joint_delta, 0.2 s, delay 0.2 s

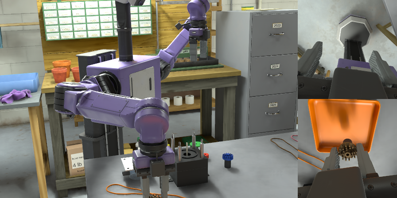R joints 119 68 57 63 -43 -110 73, 518 -583 86, 0 0 -100, -72 -69 0, 36. L joints 153 47 74 112 94 130 -161, 325 152 322, 0 0 -100, 0 -100 0, 94. Torso joints 683. Base. Camera 920 -1253 550, -50 82 -26, 86 51 -4

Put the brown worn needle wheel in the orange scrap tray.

R464506489507471570465489 L500499500500500500500500 B500500500
